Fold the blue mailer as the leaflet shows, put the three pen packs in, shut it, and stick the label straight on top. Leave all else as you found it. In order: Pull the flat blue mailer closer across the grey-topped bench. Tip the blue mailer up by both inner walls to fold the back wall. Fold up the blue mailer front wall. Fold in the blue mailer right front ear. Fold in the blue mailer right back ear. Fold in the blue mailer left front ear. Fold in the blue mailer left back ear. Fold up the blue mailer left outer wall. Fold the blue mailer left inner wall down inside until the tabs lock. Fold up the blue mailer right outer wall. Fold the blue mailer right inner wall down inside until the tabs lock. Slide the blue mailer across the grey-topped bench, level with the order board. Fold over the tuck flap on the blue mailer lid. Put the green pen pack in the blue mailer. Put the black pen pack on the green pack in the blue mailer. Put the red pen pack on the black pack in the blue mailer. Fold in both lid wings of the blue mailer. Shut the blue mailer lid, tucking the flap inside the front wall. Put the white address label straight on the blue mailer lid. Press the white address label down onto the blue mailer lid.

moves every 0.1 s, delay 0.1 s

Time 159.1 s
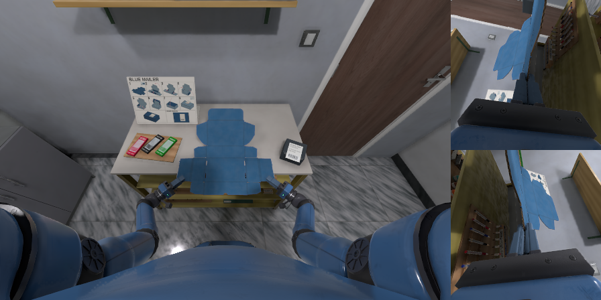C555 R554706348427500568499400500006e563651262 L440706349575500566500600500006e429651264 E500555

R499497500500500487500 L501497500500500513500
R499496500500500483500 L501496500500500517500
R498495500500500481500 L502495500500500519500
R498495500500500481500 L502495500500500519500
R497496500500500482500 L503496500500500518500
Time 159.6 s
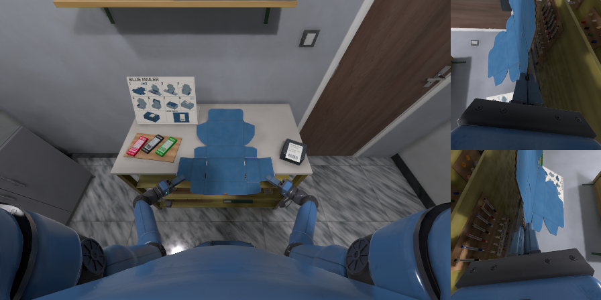C555 R554704348430522568470405500006e555653252 L440704349572522566471596500006e436653253 E500555

R497496501500500482500 L503496501500500518500
R496496502500500481500 L504496502500500519500
R496497504500500481500 L504497504500500519500
R495498504500500481500 L505497504500500519500
R495498505499500481500 L505498505500500519500
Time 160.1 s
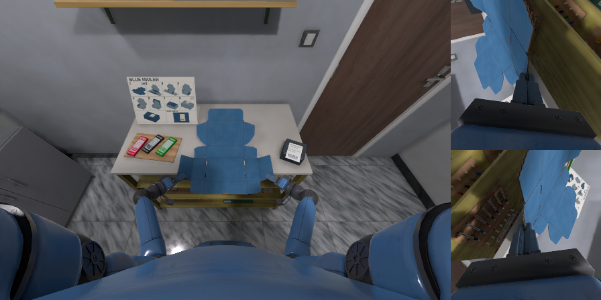C555 R553701349442545568439421500006e549654243 L441702350560545566439579501006e442654245 E500555

R495498504499500482500 L506498504500500518500
R494499505500500482500 L506499505500500518500
R494499504500500482500 L506499505500500518500
R494500504499500481500 L506499504500500519500
R494500505499499481500 L506500504499500519500
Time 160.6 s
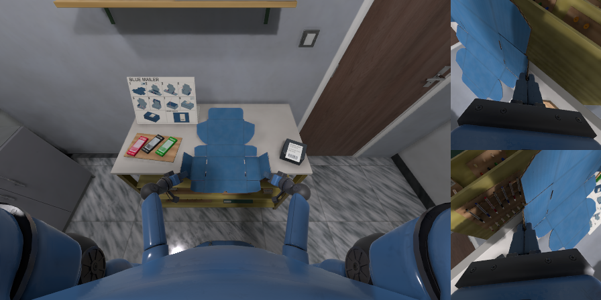C555 R551699351462563568415448501006e547653237 L443699352540563567415553501006e444653239 E500555

R493501505499499482500 L507501505499500518500
R493502506499500482500 L507502506500501518500
R493502505499500482500 L507502505500501518500
R494503505499499482500 L507503505499500518500
R494503506499499482500 L506503506499500518500
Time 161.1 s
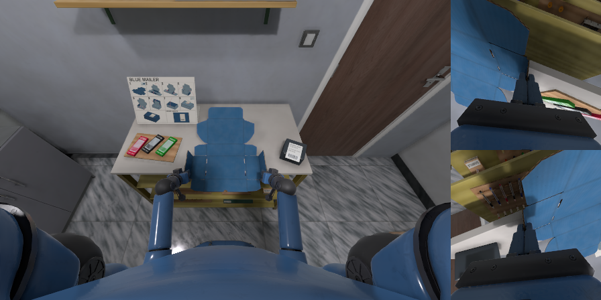C555 R548698353487573567402481502006e548653234 L446698354515573567402519501006e443653235 E500555

R494504505499499482500 L506503506499501518500
R494504505499500481500 L506504505499501519500
R494504505499500481500 L506504504499500519500
R494504504499500482500 L506505504499500518500
R495505504499500482500 L506505504499500518500
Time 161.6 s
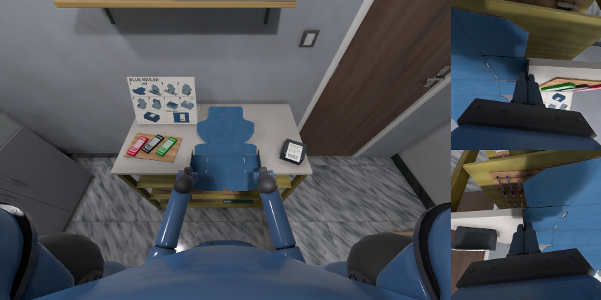C555 R545698354514573567402517502006e551653236 L449698355488573567401483501006e440653238 E500555

R495505503499499483500 L505505503499500517500
R496505502499500487500 L504505502499500513500
R497504502499500491508 L502504502499500509508
R499504502
R502503502499500500510 L498503502499500501510
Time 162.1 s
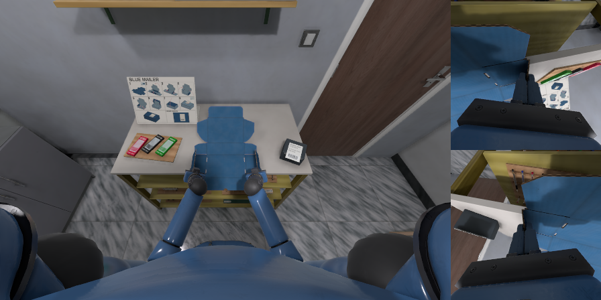C555 R543699354532567567409541502006e551653240 L451699355470567568409459501006e440653241 E500555

R504502501499500502500 L496503502499500498500
R505501501500500503517 L495501501499500496517
R507500500500500505500 L494499500500500495500
R508499499499500506520 L492498499500500494520
R508498499500500506500 L491499499500500494500
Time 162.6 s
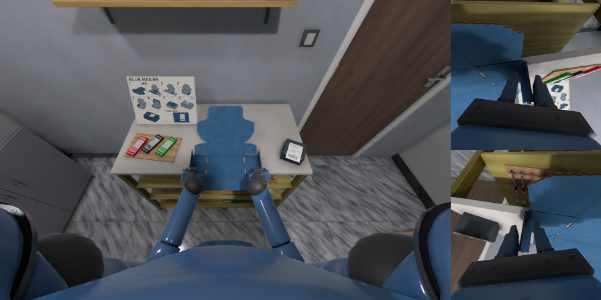C555 R546699354527569567407536501040e551653238 L448699355474570567406465501040e440653240 E500555

R508498500500500506521 L491498500500500494521
R509499500500500507500 L492498500500500494500
R509498500500500507518 L492498500500500494518
R508498500500500506500 L492499500500500494500
R507498500500500505512 L492499500500500494512
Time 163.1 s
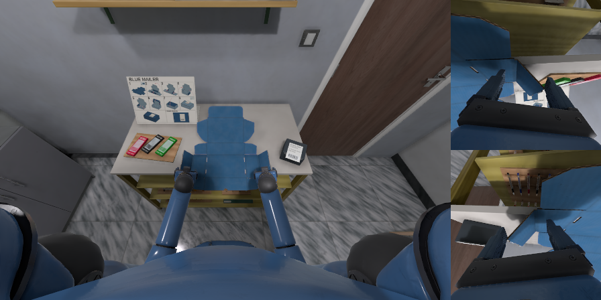C555 R551698354518572567403524501083e551653236 L444698356483572567403476501083e440653237 E500555

R507498500500500504500 L493498500500500495500
R506498500500500503500 L495498500500500497500
R503499500500500502500 L497499500500500498500
hold
hold
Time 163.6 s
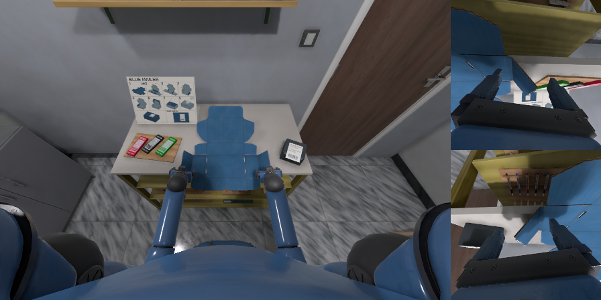C555 R554697354514573567402517501094e550653235 L441697356488573567401483502094e441653237 E500555

hold
R498493493 L501493493
R497487487 L503486487
R495486484 L505484487499497499500
R491490484501499500485 L506486491497494497497
R482495482501497499500 L508489496495491494500
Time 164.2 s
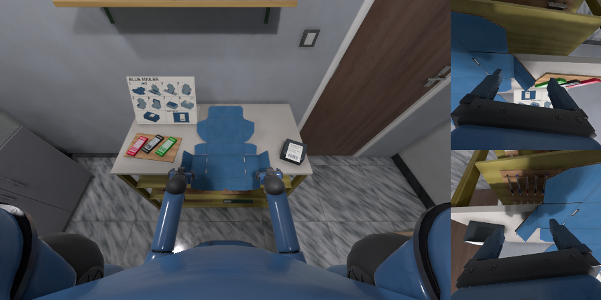C555 R552693350514573567402517501094e551653231 L442693351488574566401484500094e440653233 E500555

R474500480501496500468 L510492500493489492493
R469504478501494501500 L511494501492487491500
R467506477500493502460 L513496502493486491496
R466509476500492503471 L514498503494486491500
R465511477500491504469 L515499503493487491496
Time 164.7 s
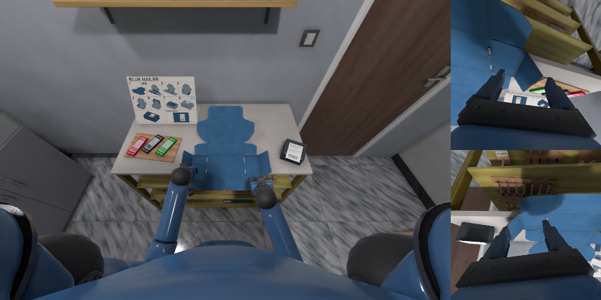C555 R538693338507572569402517493060e556650221 L448688351486583554402497479083e441653242 E500555

R466513477499491504500 L515500504493487490500
R467515479498491505480 L516502506494486490496
R468517481497490505500 L517503508494486491500
R468518482497490505486 L518503508494486490496
R468519485498491505500 L519504509494487490500
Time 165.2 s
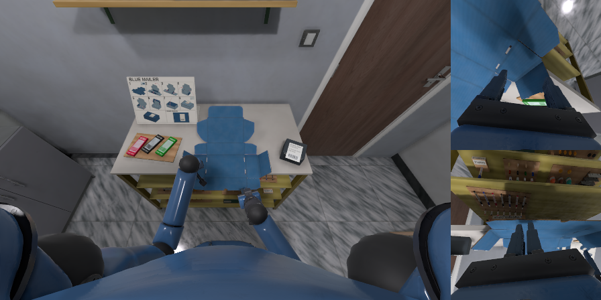C555 R519701326490574567403509476011e564648218 L456689354489591539412509454075e444653255 E500555

R468520488498491505500 L520505510493487490496
R469519496498492504500 L520505510493487490500
R472517503498493503500 L520505511493486490496
R480512506499495502500 L520505511493486490500
R489506506 L520505512494487490497
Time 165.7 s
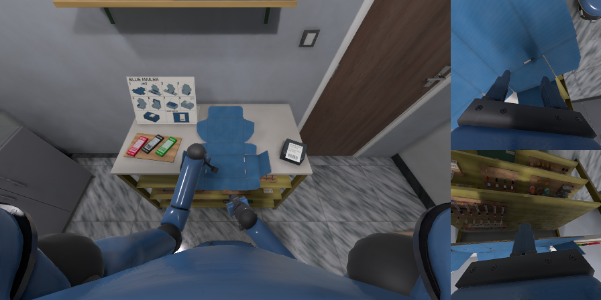C555 R502711322474574562408501461000e565650224 L467692359498597525430517430063e448650268 E500555

R495502503 L520506511493488491500
L521505511493487490496
L520505511493487490500
L519505511493487490500
L519505510493487490500
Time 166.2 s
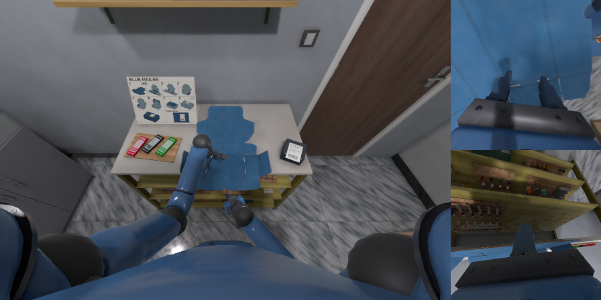C555 R499713324473574561409500459000e563651227 L479695365511599513453516413056e451646281 E500555

L519505510493488490500
L519504510493488490500
L518504509493487490500
L517504508493487489500
L515503508493488490500
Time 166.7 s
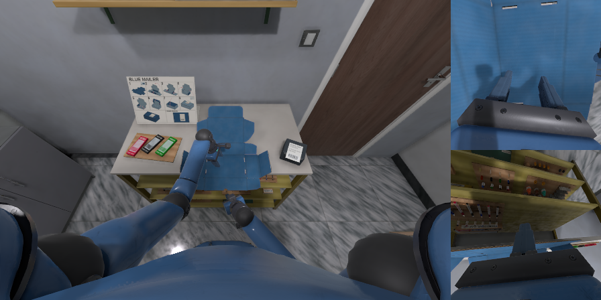C555 R499713324473574561409500459000e563651227 L490698370528596503479509403056e453640291 E500555

R500500500 L513503508494489491500
L510505506495491493500
L506509504497495495500
L503513502499498498500
L501514500500499499500
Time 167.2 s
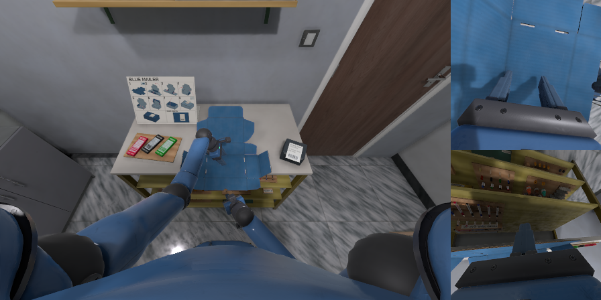C555 R499713324473574561409500459000e563651227 L496701374542591499498500400056e454636297 E500555

L500513499
L500509499
hold
hold
hold
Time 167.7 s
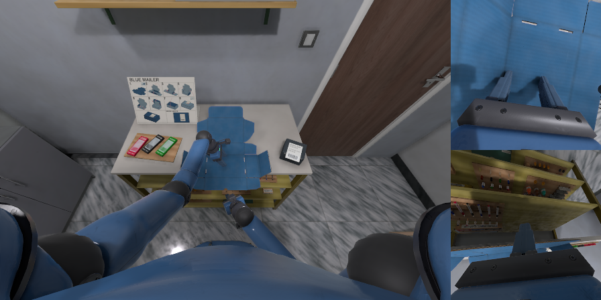C555 R499713325473574561409500459000e563651228 L496705376543590500499500400056e454635300 E500555

hold
hold
R500500502
R500501503
hold
hold
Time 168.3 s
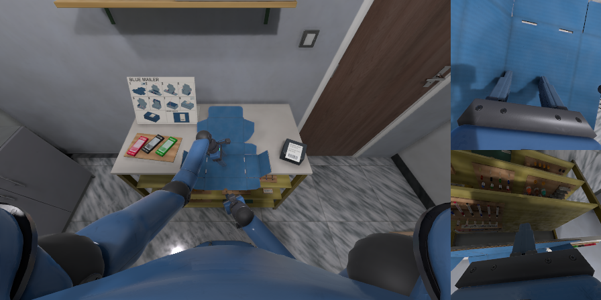C555 R499713325473574561409500459000e563651228 L496705375543590500499500400056e454635300 E500555

hold
R500500510
R500499519
R500494519
R501487516
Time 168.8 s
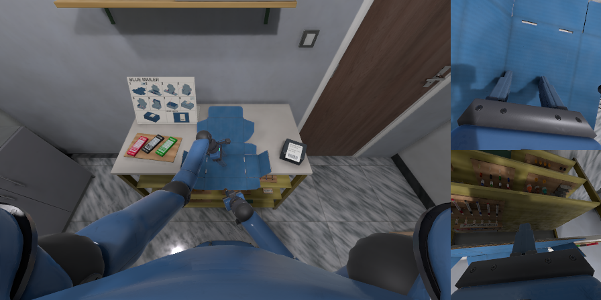C555 R499712330473574561409500459000e560652230 L496705375543590500499500400056e454635300 E500555

R500477516
R499468521
R498467526 L500510497
R497472529
R498480530
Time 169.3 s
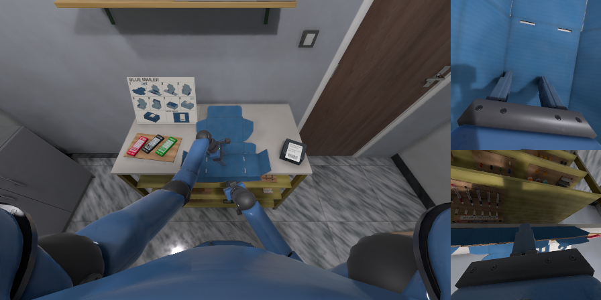C555 R500699338473575561409500459000e557652233 L496705376543590500499501400056e454635300 E500555

R498485533500499500500
R499493535496499498500
R499499534492500496500
R499504528492500496500
R499505521493500497500
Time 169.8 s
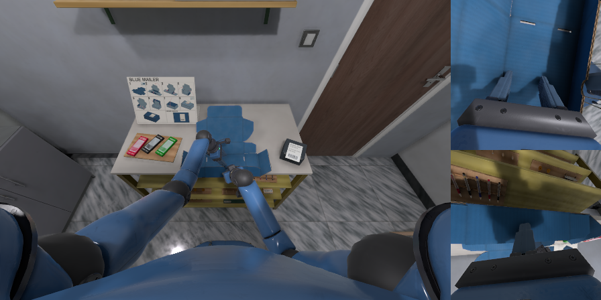C555 R500695353475581553409500459000e548654248 L496705376543590500499500400056e454635300 E500555

R499504512
R500500504
R500496493505500501500
R500493484509501503500
R500495474509501504500
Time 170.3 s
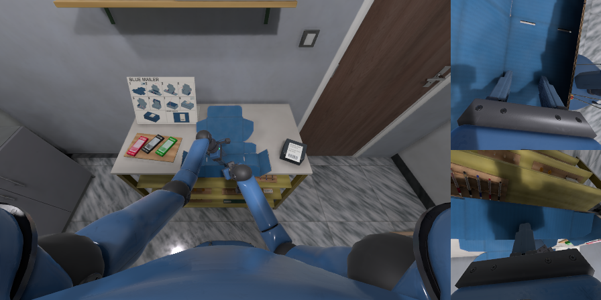C555 R500695354476581554409500459000e546653252 L496705376543590500499500400056e454635300 E500555

R500500469508500504500
R500508469
R500513472
R501513479
R506511486498501501500
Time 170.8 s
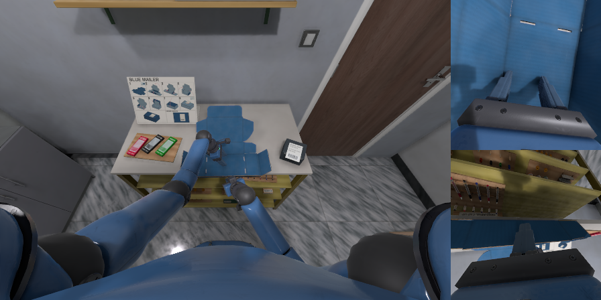C555 R500697338473575561409500459000e555653235 L496705376543590500499500400056e454635300 E500555

R517507492494504501500
R528504495490508501500
R535502497488511502500
R540502498487512502500
R542501500486512502500
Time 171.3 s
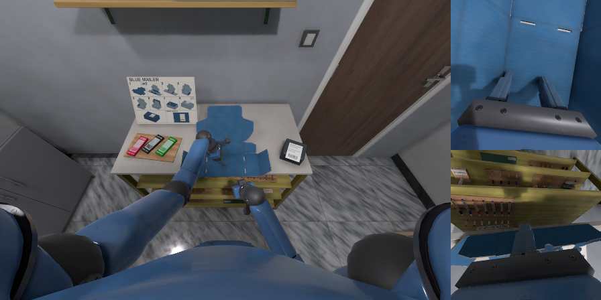C555 R513700334478582552404492472000e556652230 L496705376543590500499500400056e454635300 E500555

R541499503486512503500
R540499506486512504500
R538498507487511504500
R530498506490508503500
R521499505493506502500
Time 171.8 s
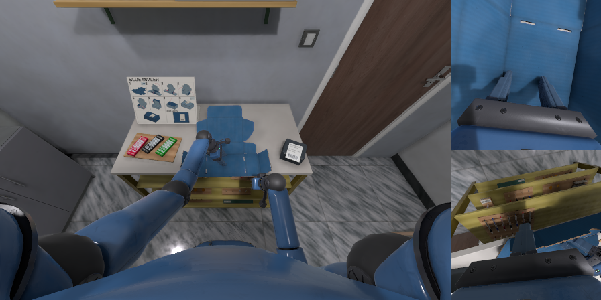C555 R535699335480592535402481496000e550653235 L496705376543590500499500400056e454635300 E500555

R511499504
R503500502499501500500
hold
hold
hold
R501498512
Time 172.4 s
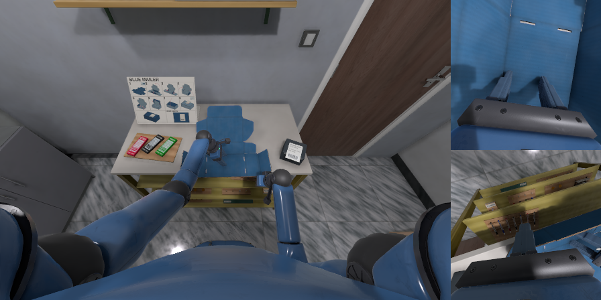C555 R539698336480593531402479501000e549653238 L496705376543590500499500400056e454635300 E500555

R502495522500499500500
R502494527
R501494529499499500500
R494494528
R486494525
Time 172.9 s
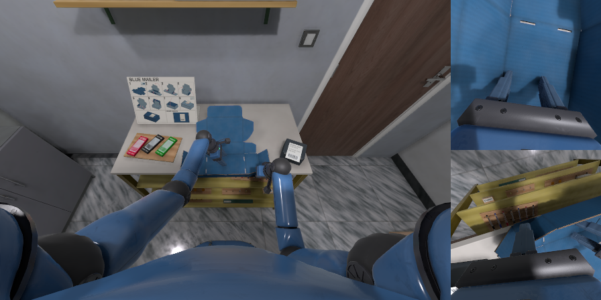C555 R539696348480593531402479500000e550653250 L496705376543590500499500400056e454635300 E500555

R478495521
R474497518
R471500512
R470503505
R470506497
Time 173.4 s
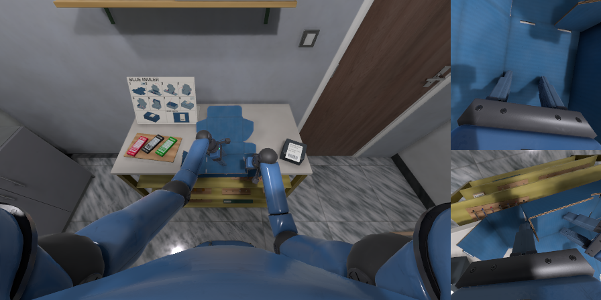C555 R526694357480593530402479500000e548652261 L496705376543590500499500400056e454635300 E500555

R473508492
R481509490
R490507494
R501501501
R510497508
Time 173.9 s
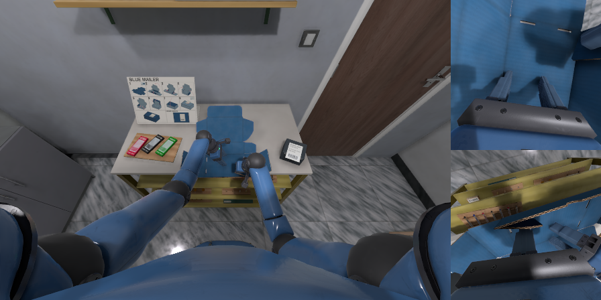C555 R516697354480593531402479500000e546652259 L496705376543590500499500400056e454635300 E500555

R519494511
R526493510
R531495505
R532497499
R526499498500499500500
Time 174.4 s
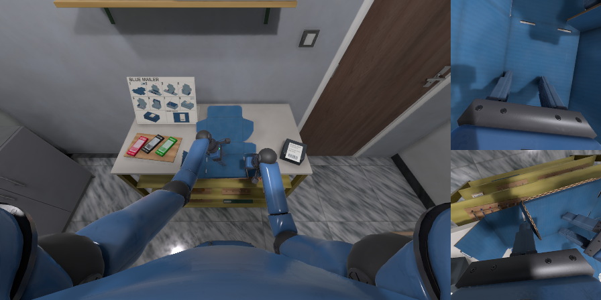C555 R529694357480593531402479500000e548652261 L496705376543590500499500400056e454635300 E500555

R519500502500499501500
R516497516500498503500
R515494531501497505500
R516491542501497507500
R517490548502498508500
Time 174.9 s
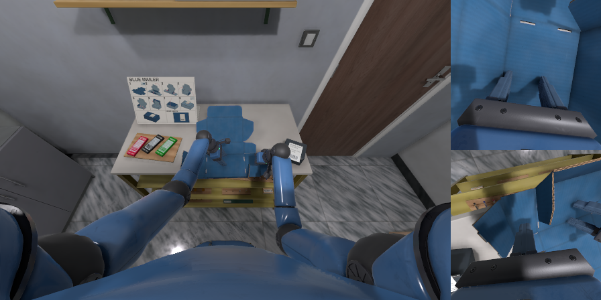C555 R540691365473591531404473496000e551651266 L496705376543590500499501400056e454635300 E500555

R515492552503499507500
R511497553503500506500
R505503553502501506500
R500509552502502506500
R494514545502503505500
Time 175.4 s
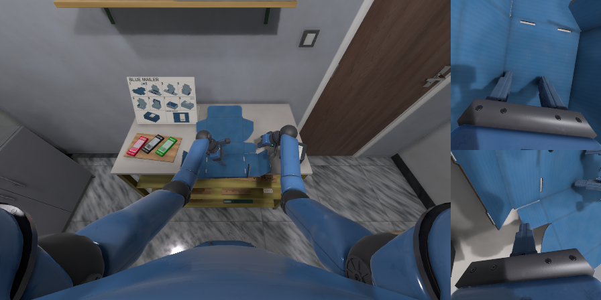C555 R546690393460585534409460493000e557640292 L496705376543590500499501400056e454635300 E500555

R490519536501503504500
R487522526500503503500
R486521516499504501500
R490515504
R495506494498501500500
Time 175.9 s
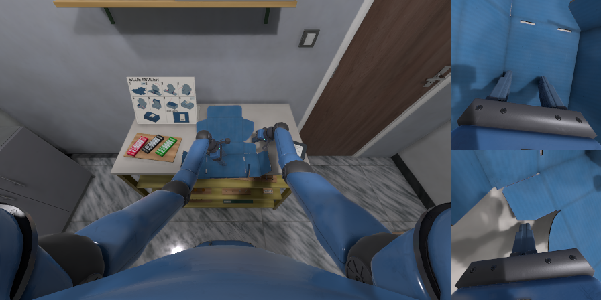C555 R540699408457583537411455498000e557624312 L496705375543590500499500400056e454635299 E500555

R501498482497500499500
R506493473497499498500
R505492472497498498500
R500496473496498498500
R491496476495498498500
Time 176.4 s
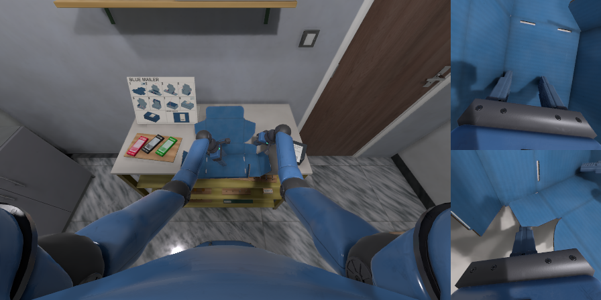C555 R542695397459585533410457499000e556634301 L496705376543590500499500400056e454635300 E500555

R482494477494497498500
R475493481494497497500
R471495485494497497500
R469499491493497497500
R469504496493497496500
